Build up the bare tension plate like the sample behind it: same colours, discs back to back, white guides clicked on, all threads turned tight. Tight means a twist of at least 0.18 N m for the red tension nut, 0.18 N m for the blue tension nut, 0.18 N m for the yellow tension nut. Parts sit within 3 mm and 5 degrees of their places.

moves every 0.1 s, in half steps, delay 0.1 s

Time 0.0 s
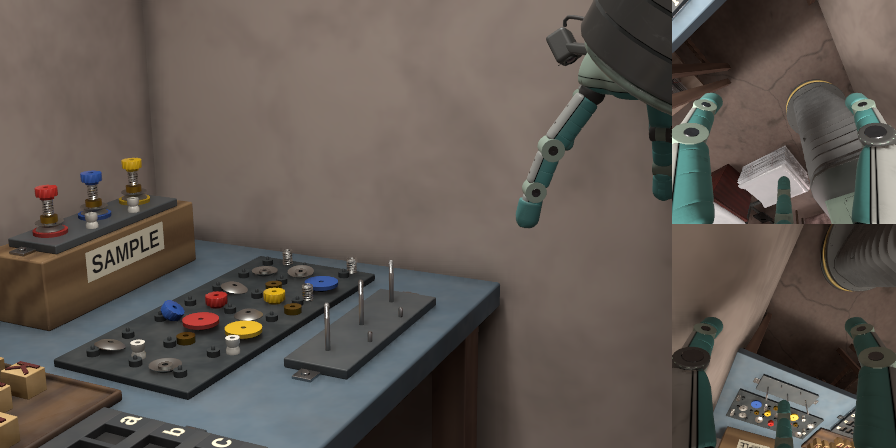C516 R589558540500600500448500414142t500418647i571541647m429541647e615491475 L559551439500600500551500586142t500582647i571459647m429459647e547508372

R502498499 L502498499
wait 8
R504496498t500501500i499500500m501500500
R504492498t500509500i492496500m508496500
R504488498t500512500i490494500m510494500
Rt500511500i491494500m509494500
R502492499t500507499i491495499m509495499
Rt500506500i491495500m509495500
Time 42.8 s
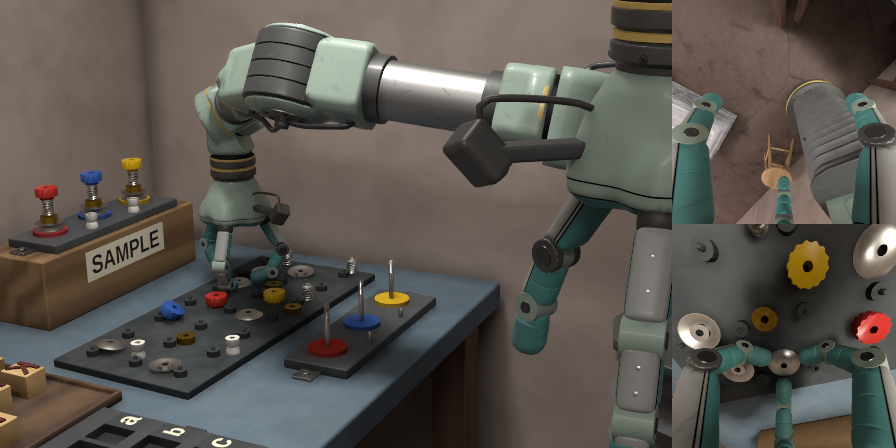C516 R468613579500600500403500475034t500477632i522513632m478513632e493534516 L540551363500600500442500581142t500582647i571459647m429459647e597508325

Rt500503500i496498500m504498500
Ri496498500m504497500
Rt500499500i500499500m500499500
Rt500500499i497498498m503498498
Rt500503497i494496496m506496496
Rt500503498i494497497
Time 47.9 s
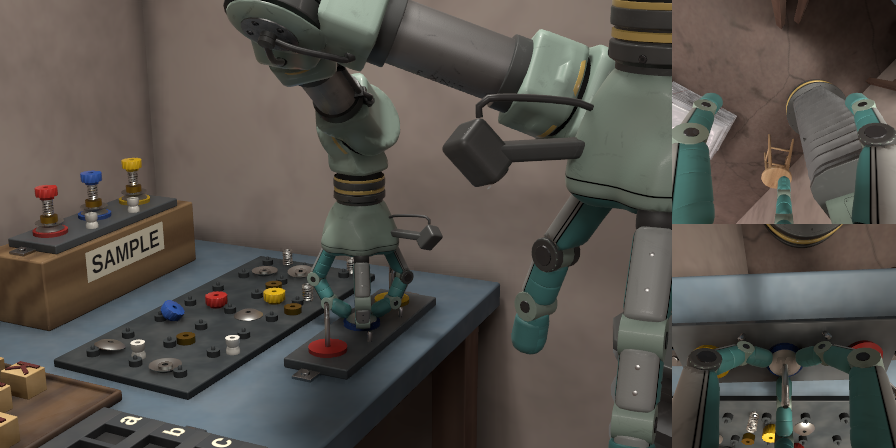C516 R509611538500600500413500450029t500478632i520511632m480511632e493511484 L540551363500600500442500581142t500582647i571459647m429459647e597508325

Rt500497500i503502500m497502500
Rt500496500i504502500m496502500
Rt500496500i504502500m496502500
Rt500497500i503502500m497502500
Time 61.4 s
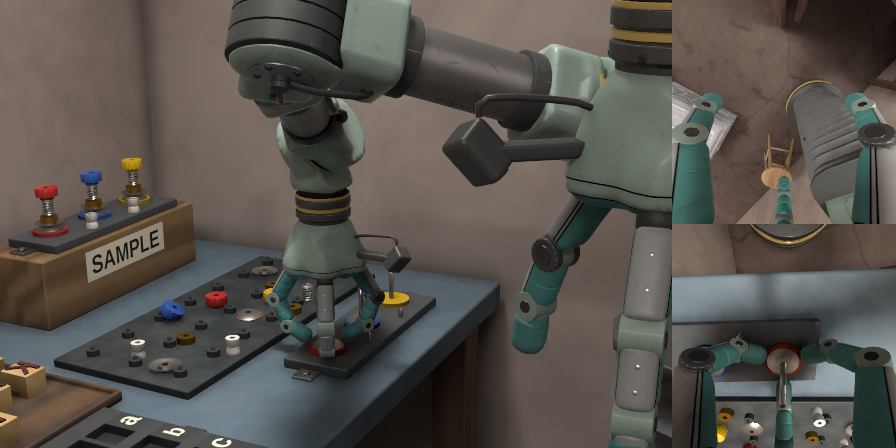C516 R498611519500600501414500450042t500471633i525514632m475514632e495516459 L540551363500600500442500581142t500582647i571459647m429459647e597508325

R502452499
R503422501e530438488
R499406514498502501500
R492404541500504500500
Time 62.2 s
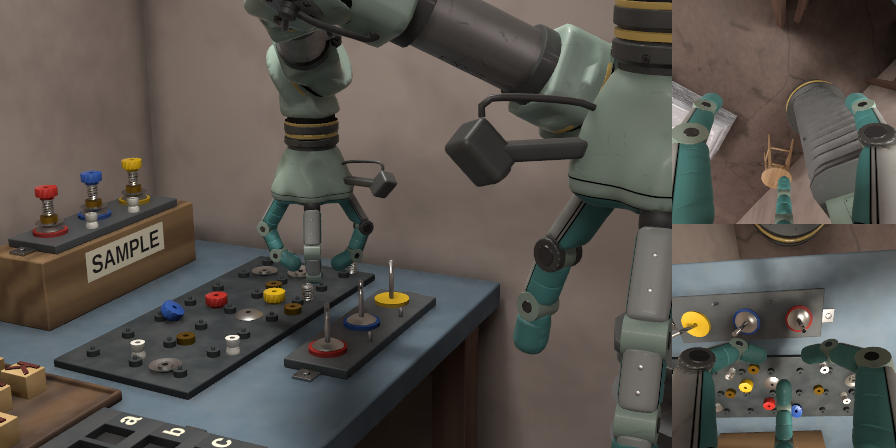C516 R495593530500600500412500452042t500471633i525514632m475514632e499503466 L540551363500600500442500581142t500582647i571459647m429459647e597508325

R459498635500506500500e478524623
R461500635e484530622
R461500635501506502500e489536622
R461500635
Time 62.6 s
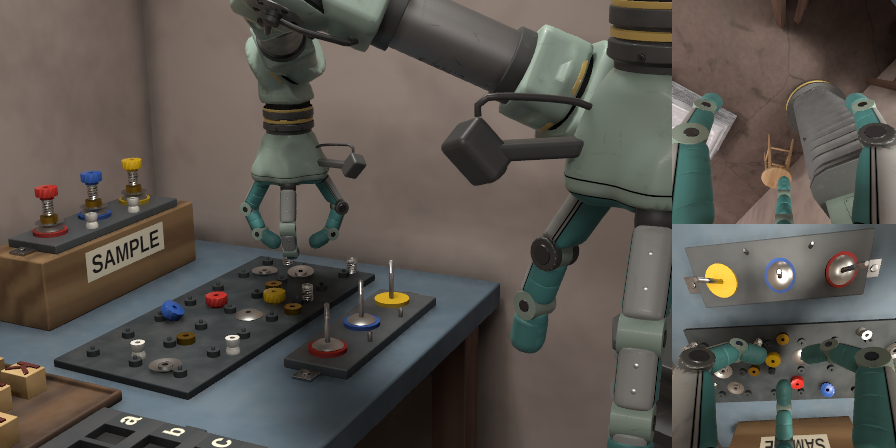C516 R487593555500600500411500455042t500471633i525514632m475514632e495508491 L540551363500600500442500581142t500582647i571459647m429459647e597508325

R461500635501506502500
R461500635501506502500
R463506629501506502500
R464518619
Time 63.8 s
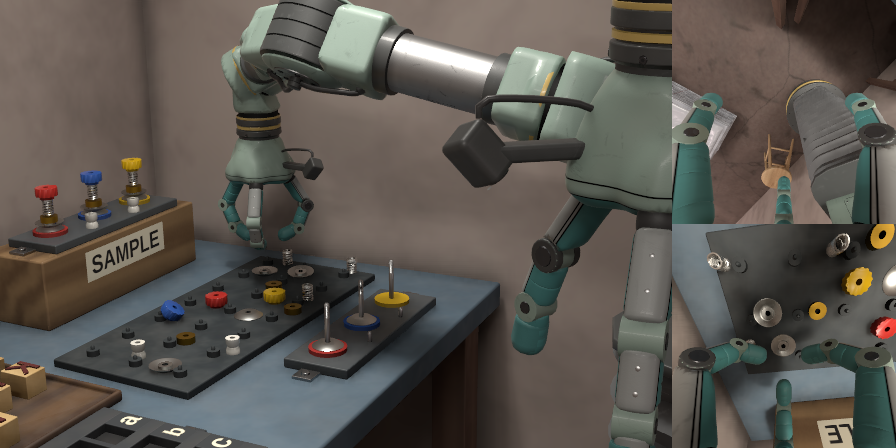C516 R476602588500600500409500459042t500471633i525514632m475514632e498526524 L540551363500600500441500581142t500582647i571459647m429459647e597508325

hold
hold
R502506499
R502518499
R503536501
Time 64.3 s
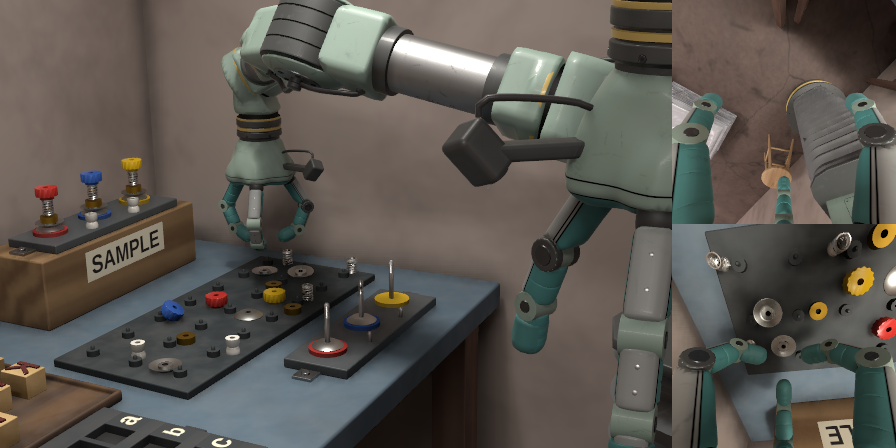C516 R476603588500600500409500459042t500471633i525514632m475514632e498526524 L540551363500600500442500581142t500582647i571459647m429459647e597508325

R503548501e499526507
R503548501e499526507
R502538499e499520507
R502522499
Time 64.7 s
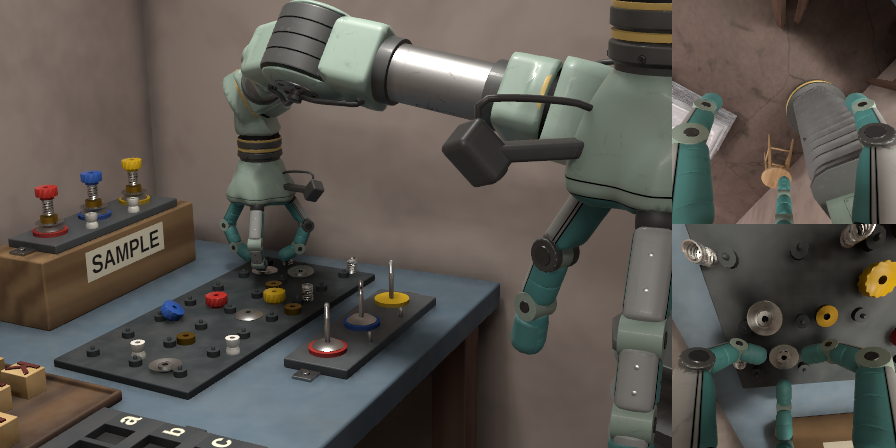C516 R476610588500600500409500459042t500471633i525514632m475514632e498530525 L540551363500600500442500581142t500582647i571459647m429459647e597508325

hold
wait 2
R503498501
hold
Rt500506500i496498500m503498500
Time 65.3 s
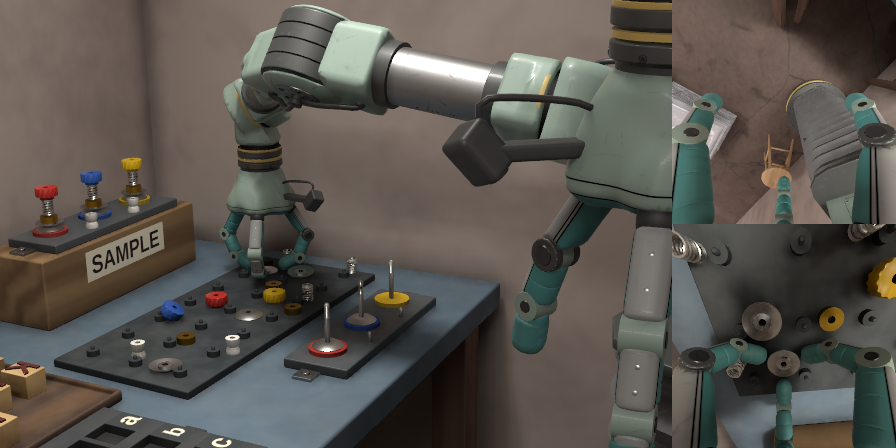C516 R476613589500600500409500459042t500471633i525514632m475514632e498531525 L540551363500600500442500581142t500582647i571459647m429459647e597508325

Rt500507500m504498500
Ri496498500m504498500
Rt500503500i496498500m504498500
Rt500502500i496498500m504498500
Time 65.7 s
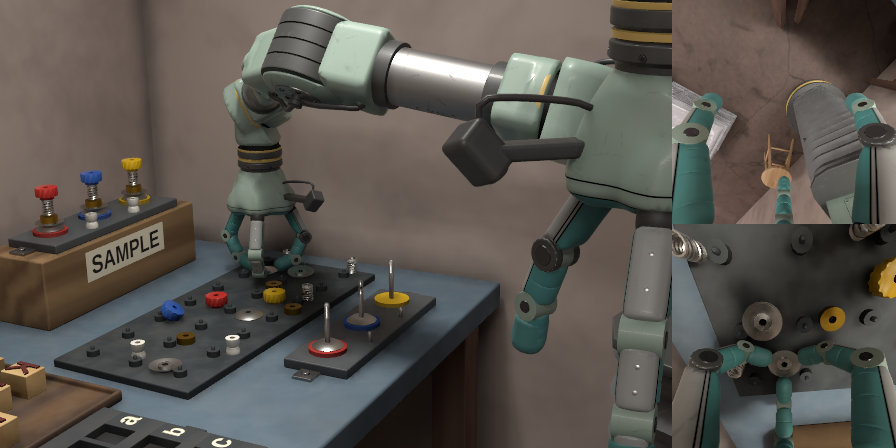C516 R476613589500600500409500459031t500478633i521512632m479512632e498531526 L540551363500600500442500581142t500582647i571459647m429459647e597508325

Rt500502500i496498500m504498500
Rt500499499i498499499m502499499
Rt500501498i496498497m504498497
R504496498t500502498i495498497m505497497
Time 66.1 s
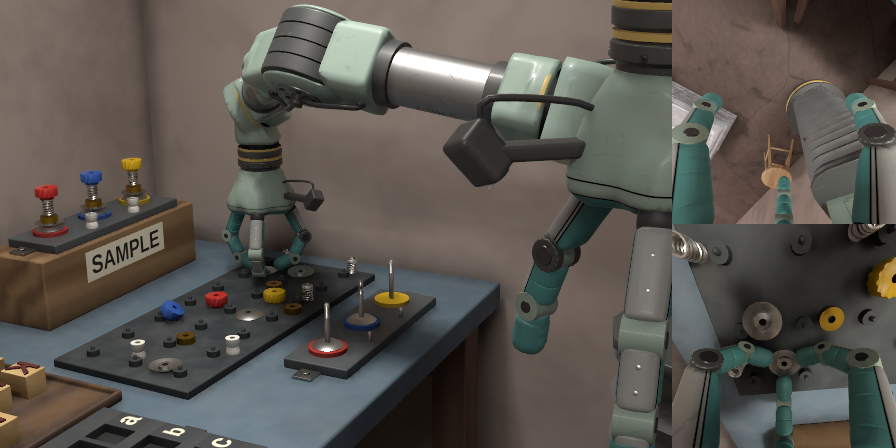C516 R476613589500600500409500459029t500478632i520511633m481511633e498531526 L540551363500600500442500581142t500582647i571459647m429459647e597508325

R504486500i494498497m506497497
R504470498t500503498i494497497m506497497
R504442498t500504498i493497496m507497496
R505418493500498500500i492496496m508496496
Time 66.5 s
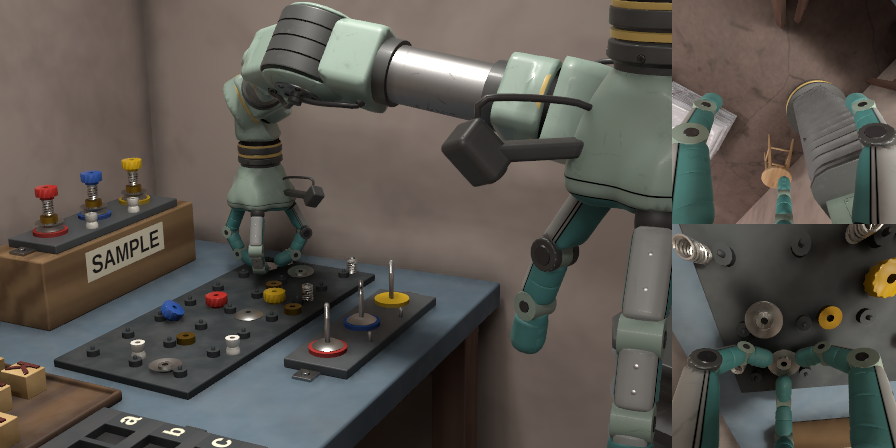C516 R476610589500600500409500459028t500478632i520511632m481511632e498530525 L540551363500600500442500581142t500582647i571459647m429459647e597508325

R517400477t500505497i492496495m508496495
R530394454500496500500
R550418425500494500500
R565448401500494500500e491420396
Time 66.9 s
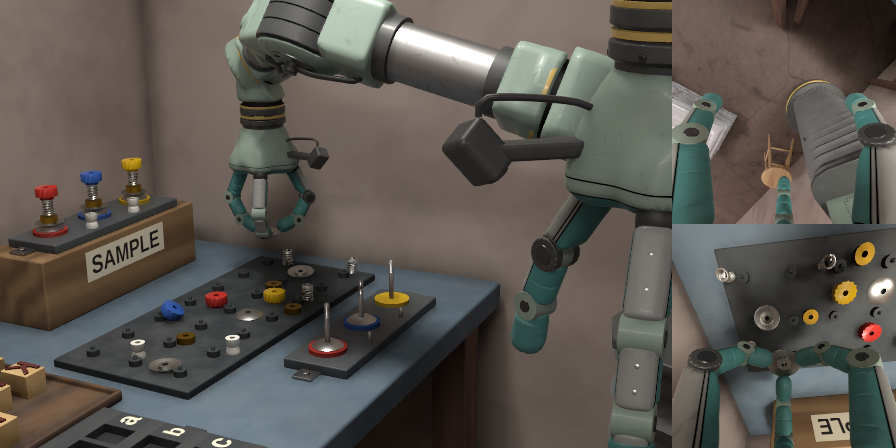C516 R479596584500600500409500458028t500478632i520511632m481511632e498522520 L540551363500600500442500581142t500582647i571459647m429459647e597508325

R575476387500494500500e494430387
R580488379500494500500e498438387
R581494377499494498500e502446390
R583496376499494498500e507452394
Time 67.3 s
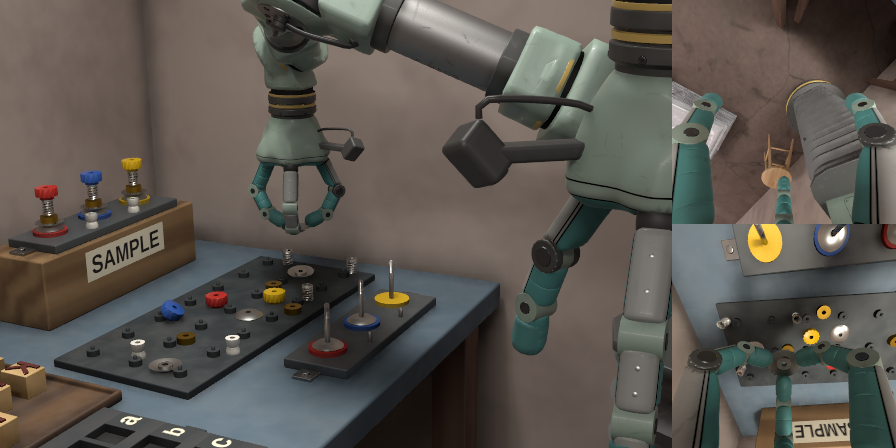C516 R490592567499600501411499455028t500478632i520511632m481511632e497509504 L540551363500600500442500581142t500582647i571459647m429459647e597508325

R581498377499494498500e510456397
R580500379499494498500e515462401
R573506390499494498500
R561512410
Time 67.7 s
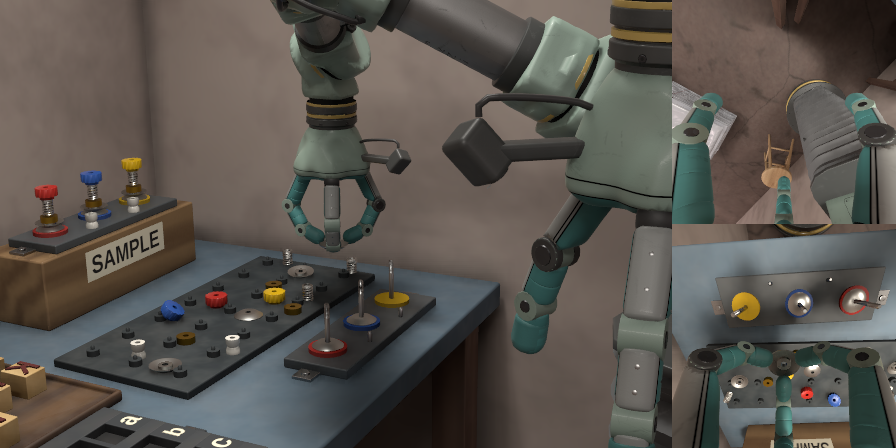C516 R504592545499600501413500451028t500478632i520510632m481511632e499500484 L540551363500600500442500581142t500582647i571459647m429459647e597508325

R541520441
R524524469
R511522487
R505514497
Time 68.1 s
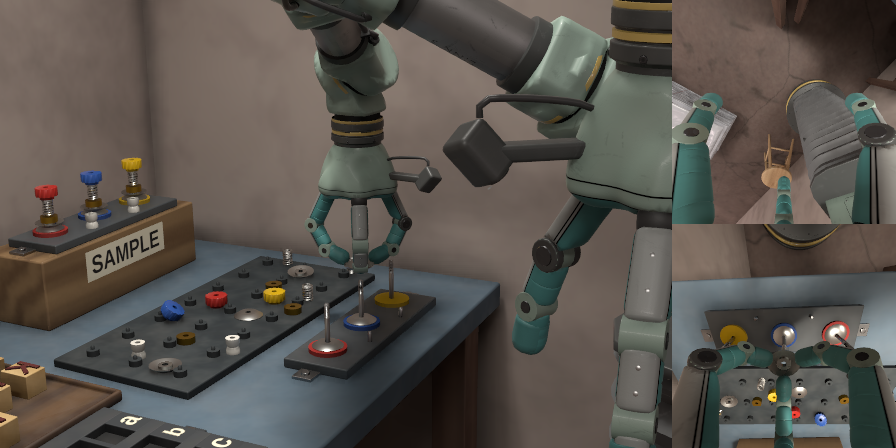C516 R508595538500600501413500450028t500478632i520510632m481511632e499500479 L540551363500600500442500581142t500582647i571459647m429459647e597508325

R504506498
hold
hold
hold
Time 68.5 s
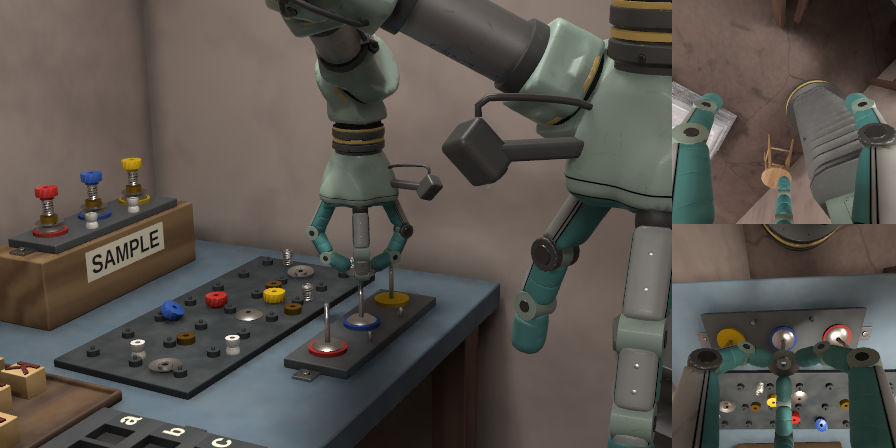C516 R509597538500600500413500451028t500478632i519510632m481511632e498501479 L540551363500600500442500581142t500582647i571459647m429459647e597508325

hold
R501498502
R503500501
R503504501
R503510501
R503518501
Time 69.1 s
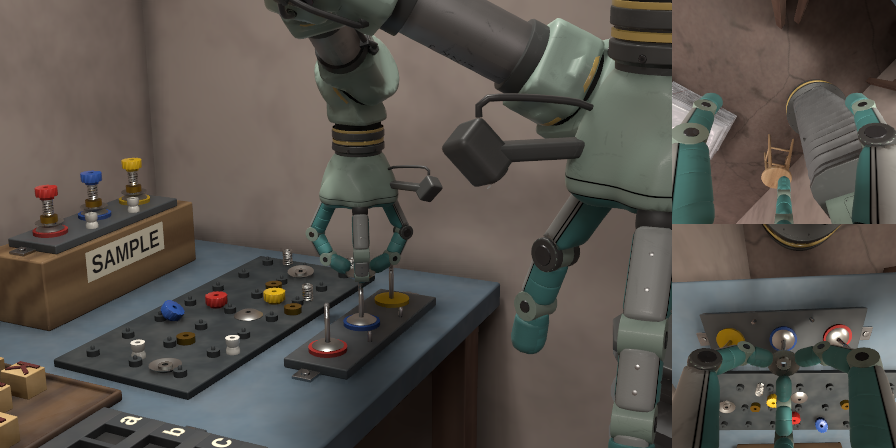C516 R508597538500600500413500451028t500478632i519510632m481511632e498501479 L540551363500600500442500581142t500582647i571459647m429459647e597508325

R503526501
R502540499
R502550499e483532514
R504552500
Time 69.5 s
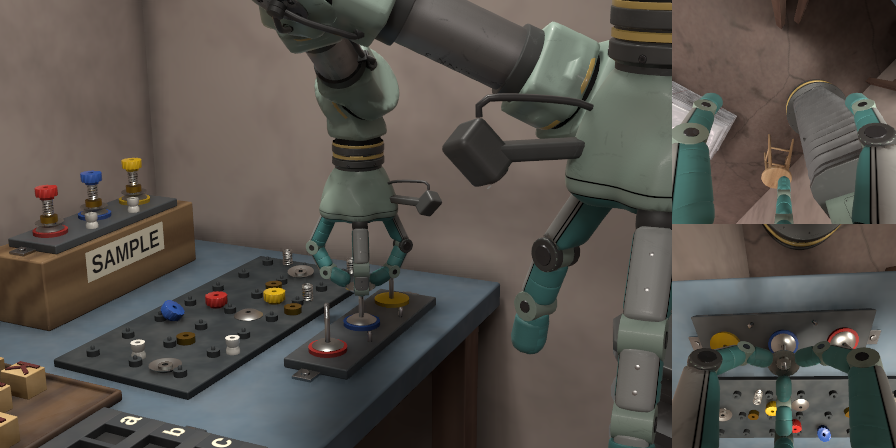C516 R508602538500600500413500451028t500478632i519510632m481511632e497504481 L540551363500600500442500581142t500582647i571459647m429459647e597508325

R504544500
R504528500
hold
hold
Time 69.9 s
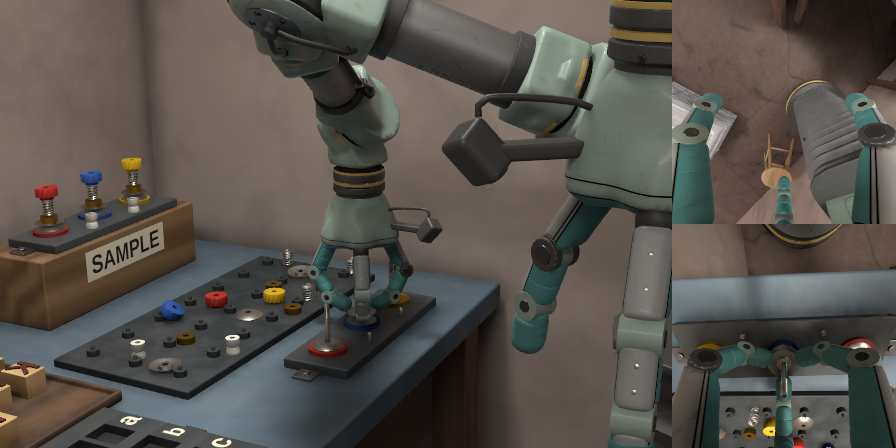C516 R509610538500600500413500451028t500478632i520510632m481511632e494509483 L540551363500600500442500581142t500582647i571459647m429459647e597508325

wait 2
Ri491497496m509495495
Rt500503498i496499498m504497497
Rt500500501i499500500m501500500
Rt500498500i501501500m499501500
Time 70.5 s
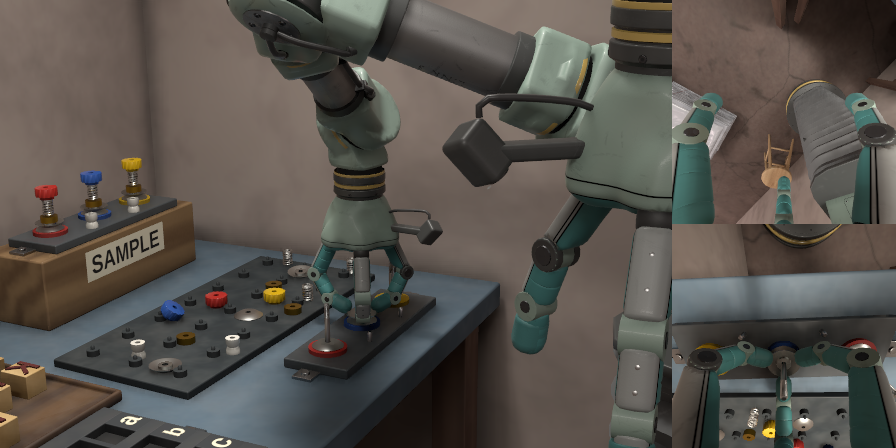C516 R509610538500600500413500451028t500478632i519510632m480511632e494509484 L540551363500600500442500581142t500582647i571459647m429459647e597508325

Rt500497500i503501500m497502500
Rt500495500i504502500m496502500
Rt500495500i504503500m495503500
Ri503503500
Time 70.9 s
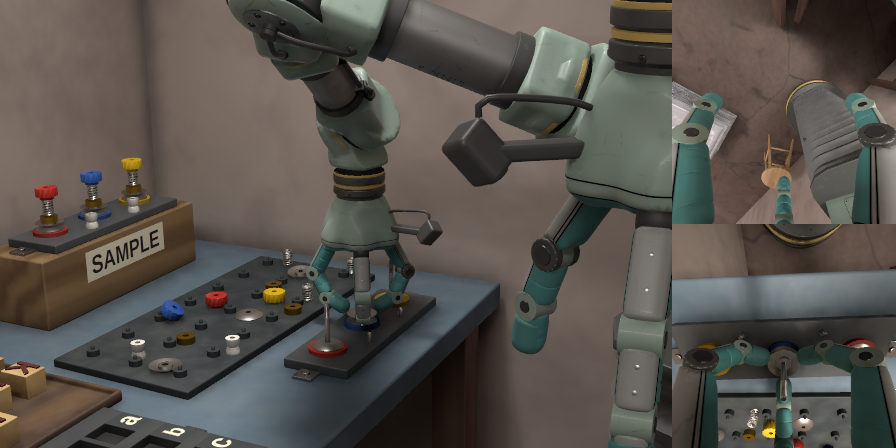C516 R509610538500600500413500451036t500474632i522512632m478513632e494509484 L540551363500600500442500581142t500582647i571459647m429459647e597508325

hold
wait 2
R502490499
R502476499
R502450499
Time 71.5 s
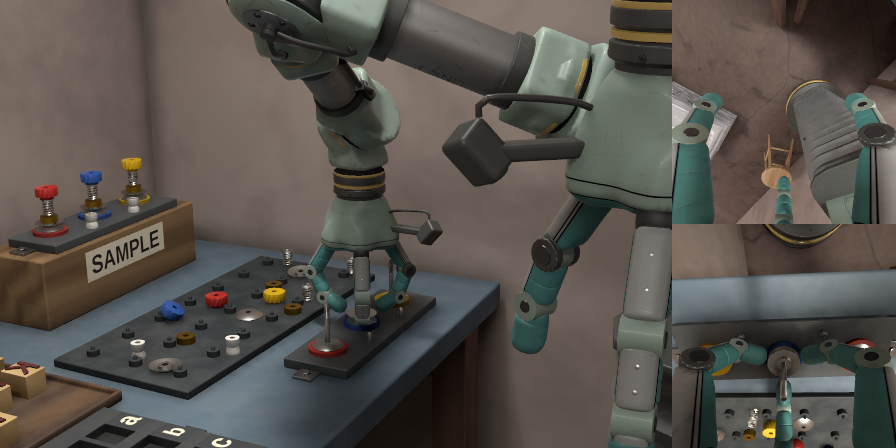C516 R509609538500600500413500451042t500471632i525514632m475514632e494509483 L540551363500600500442500581142t500582647i571459647m429459647e597508325

R502420499500498500500
R495408516
R484416547500498500500
R471440581500498500500e512480548
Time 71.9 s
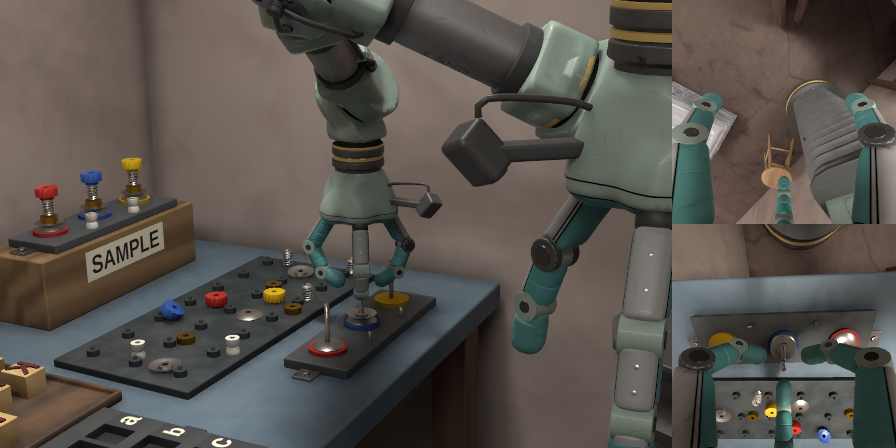C516 R508600538500600500413500450042t500471632i525514632m475514632e497503481 L540551363500600500442500581142t500582647i571459647m429459647e597508325

R460466608500498500500e502502579
R453486623e497520595
R449496630500496500500
R449500630
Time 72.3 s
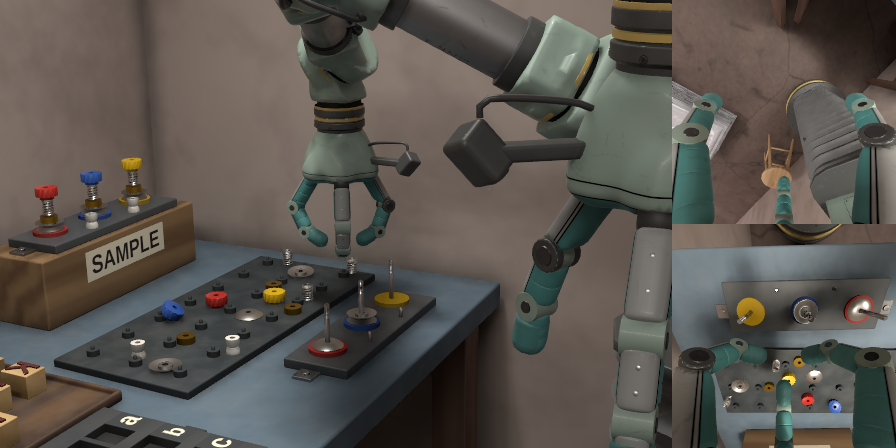C516 R501593555500600500414500449042t500471632i525514632m475514632e498503496 L540551363500600500442500581142t500582647i571459647m429459647e597508325

R449500628
R453508623501498502500
R455520615
R467534591501498502500
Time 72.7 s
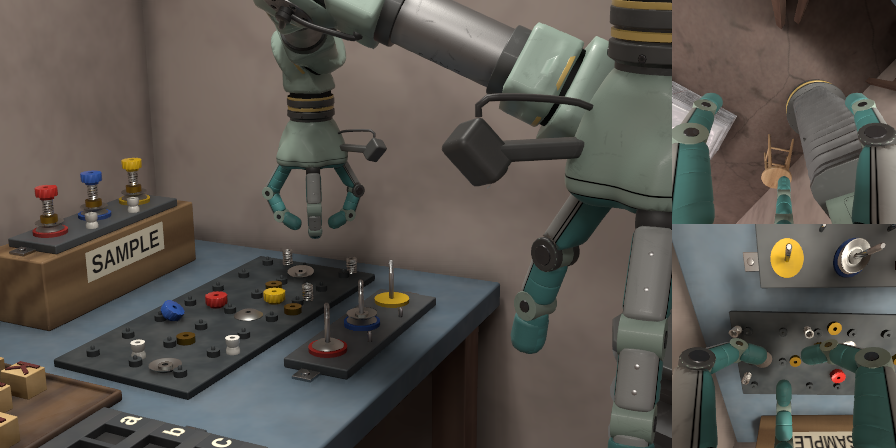C516 R493594576500600500415500448042t500471632i525514632m475514632e499511513 L540551363500600500441500581142t500582647i571459647m429459647e597508325

R480544556
R491540525
R498528508
R500514500
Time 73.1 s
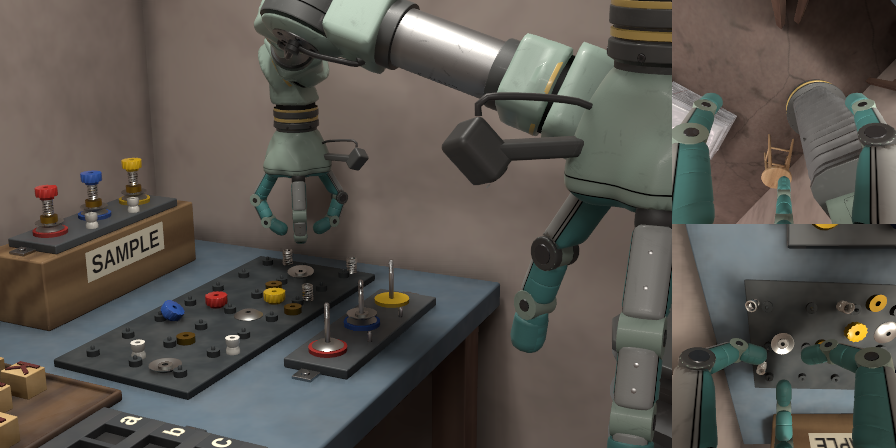C516 R489600585500600499415500447042t500471632i525514632m475514632e499517520 L540551363500600500442500581142t500582647i571459647m429459647e597508325

hold
hold
hold
hold
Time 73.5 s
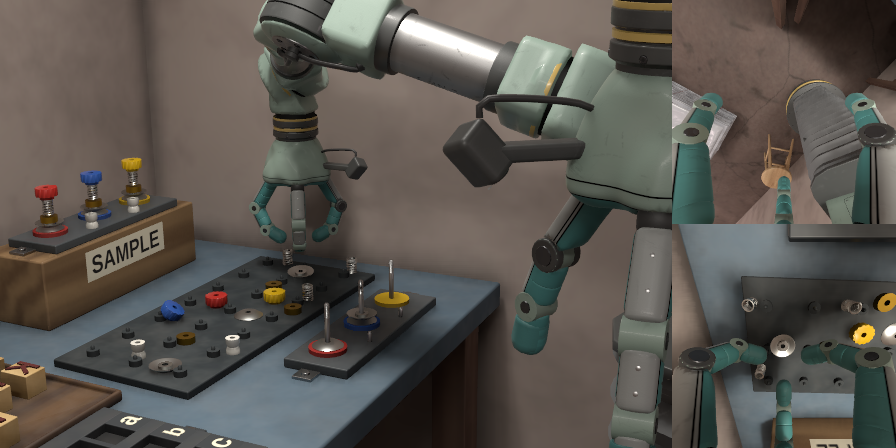C516 R489602585500600500415500447042t500471632i525514632m475514632e499519520 L540551363500600500442500581142t500582647i571459647m429459647e597508325

hold
R504510500500496500500e500504504
R504526500e500510509
R505544502500494500500
R505554502501492502500
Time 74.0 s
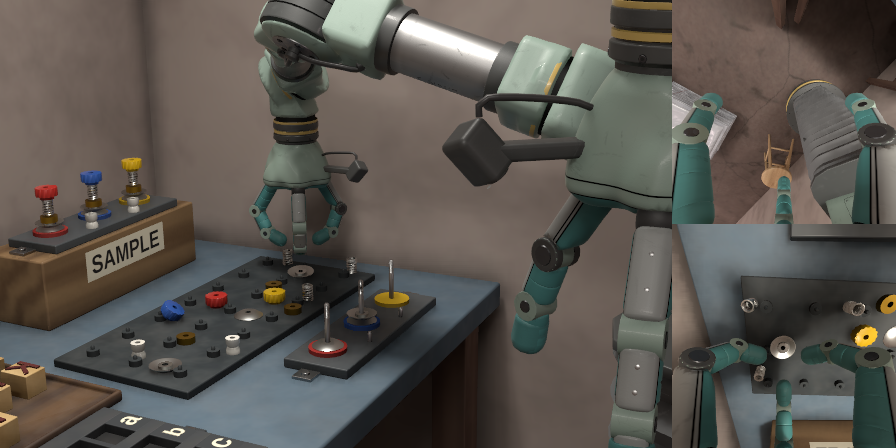C516 R489605585500600500416500446042t500471632i525514632m475514632e499520522 L540551363500600500442500581142t500582647i571459647m429459647e597508325

R506548499
R510534497
R515516494
R520504491
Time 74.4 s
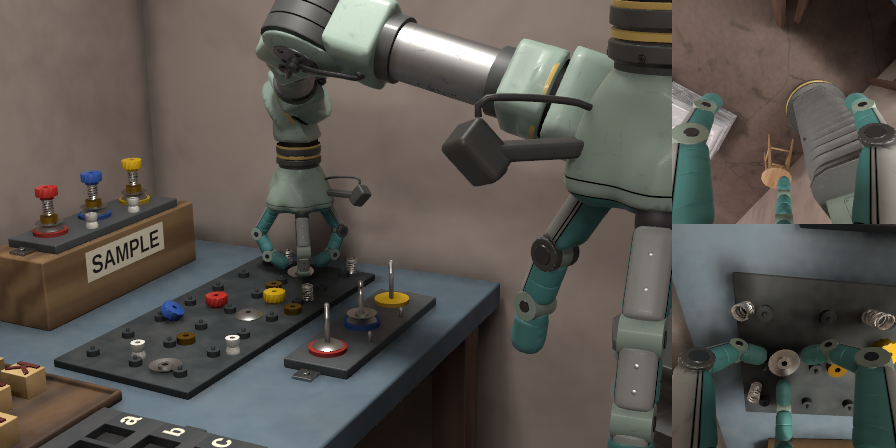C516 R490612585499600500418500443042t500471632i525514632m475514632e499522523 L540551363500600500442500581142t500582647i571459647m429459647e597508325

R518498491
R514498492
hold
hold
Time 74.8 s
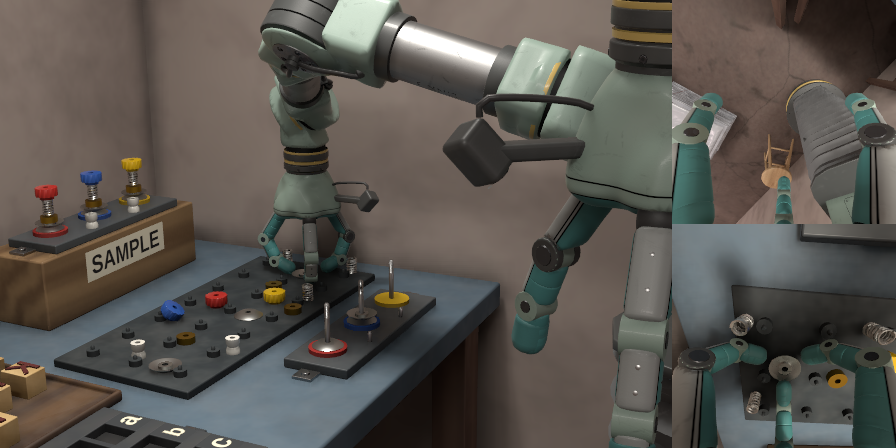C516 R492613584499600500418499443042t500471632i525514632m475514632e499521522 L540551363500600500442500581142t500582647i571459647m429459647e597508325

hold
Ri500500501m500500501
R504496500
hold
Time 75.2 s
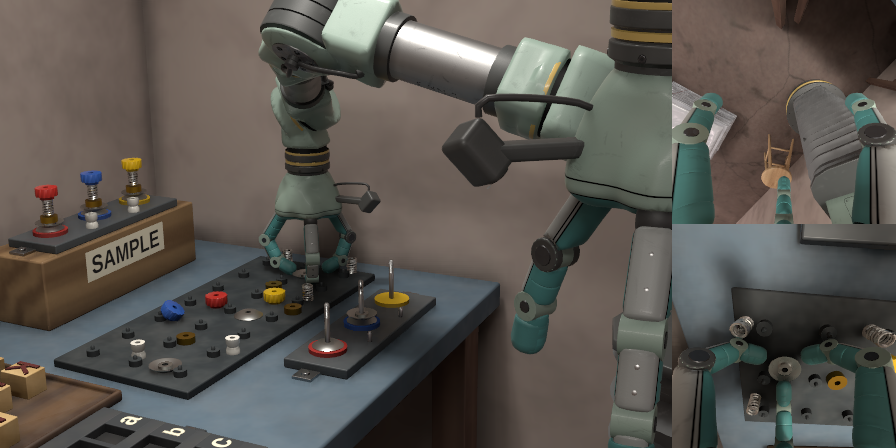C516 R492613584499600500418499443042t500471632i525514632m474515632e499521522 L540551363500600500442500581142t500582647i571459647m429459647e597508325

Rm501500500
hold
hold
Rm502499500
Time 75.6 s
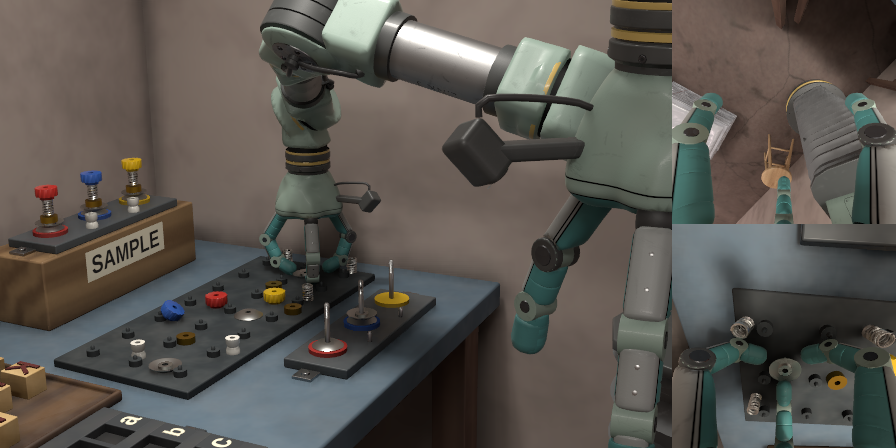C516 R492613584499600500418499443042t500471632i525514633m474515633e499521522 L540551363500600500442500581142t500582647i571459647m429459647e597508325

hold
R500490500
R496480500500502500500
R491480500m501500499
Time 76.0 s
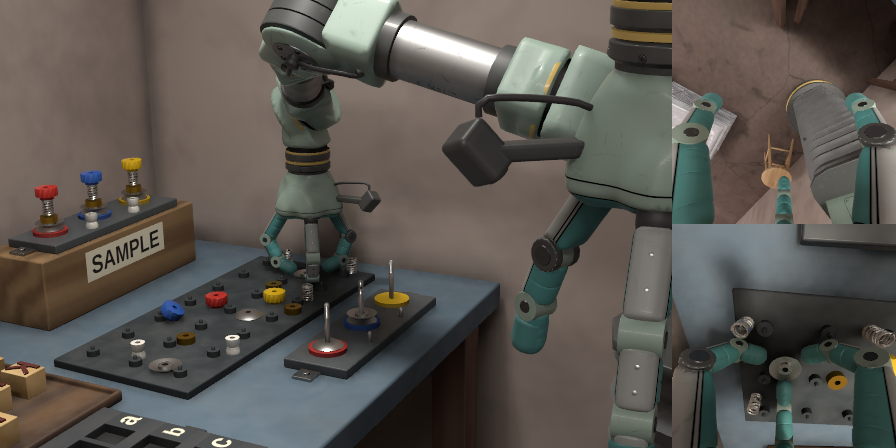C516 R492613584499600500418499443041t500471632i525514633m476514633e499521522 L540551363500600500442500581142t500582647i571459647m429459647e597508325

R491492500500504500500m499500500
R493504499
R492510498
R493510495
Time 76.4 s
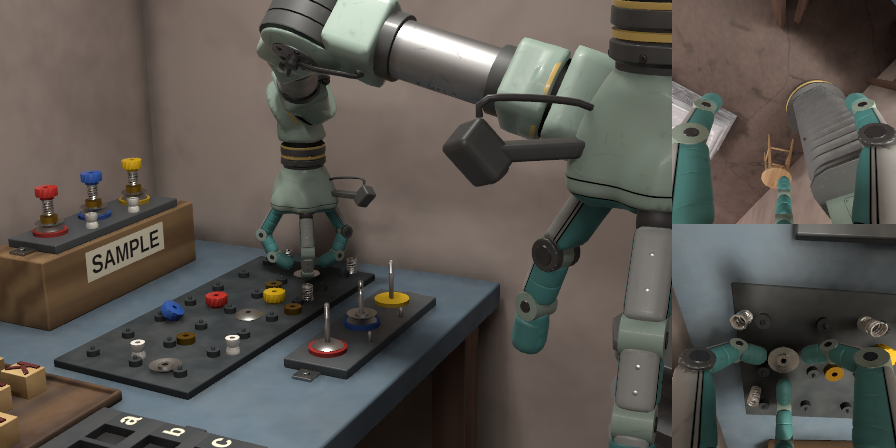C516 R491612584499600500417500445041t500471632i525514633m475514633e498522522 L540551363500600500442500581142t500582647i571459647m429459647e597508325

R494504494
R497500495
hold
hold
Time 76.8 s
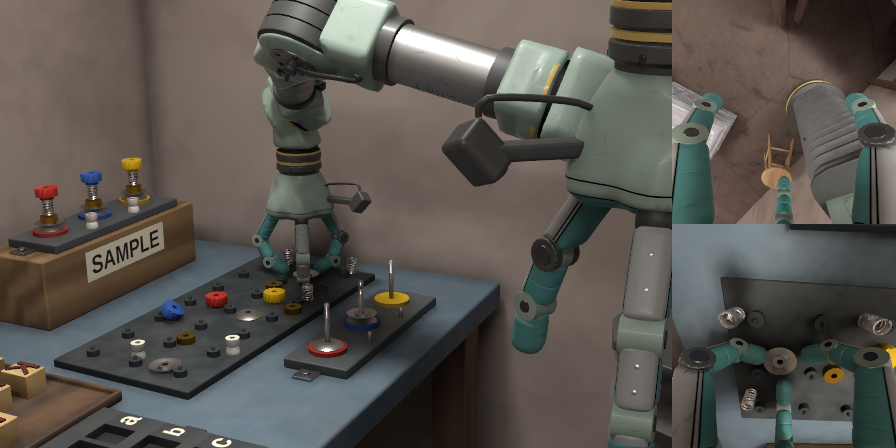C516 R489613583499600500417500445042t500471632i525514633m475514633e498522521 L540551363500600500442500581142t500582647i571459647m429459647e597508325

hold
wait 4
R507496501
R511494503
R511494503
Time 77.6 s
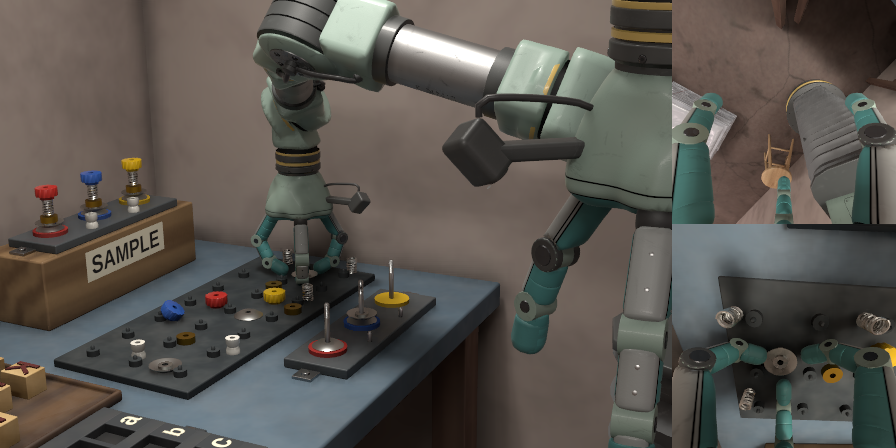C516 R489613583499600500417500445042t500471632i525514633m475514633e498522521 L540551363500600500442500581142t500582647i571459647m429459647e597508325

hold
hold
hold
Rt500504501i496498500m504498500
Rt500505501i495497500m505498500
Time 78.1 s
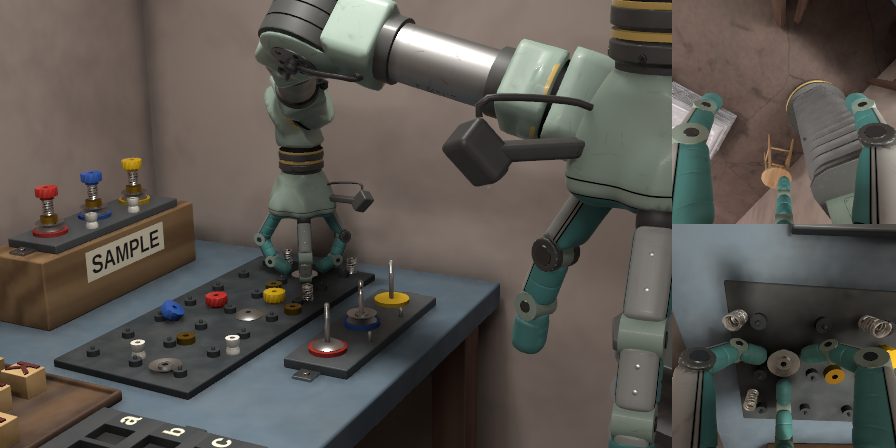C516 R490613584499600500417499445042t500471632i525514633m475514633e498522521 L540551363500600500442500581142t500582647i571459647m429459647e597508325

Rt500505500i495497500m505498500
Rt500504500i495497500m505497500
Ri495497500m504497500
Rt500498499i499499499m501499499
